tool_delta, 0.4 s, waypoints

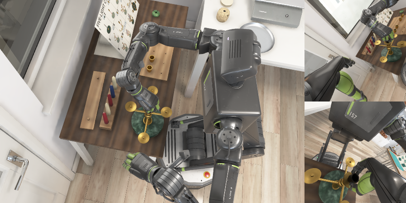R 44 1217 523, -1 100 0, 90 1 -43, 25, tips 15 26 124, 24 67 126, 6 67 126, -10 40 66, -21 39 59. L 22 1049 208, 0 100 0, 76 0 -65, 96, tips 15 12 123, 21 -106 124, 4 -106 125, -13 -107 122, -28 -104 102. Base. Camera 1448, 4 91 41, 100 -5 0

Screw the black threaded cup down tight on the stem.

R501500500500500587483t502516496i498494498m500494497r500500497l500500498 L501499500500500500500 B500500500
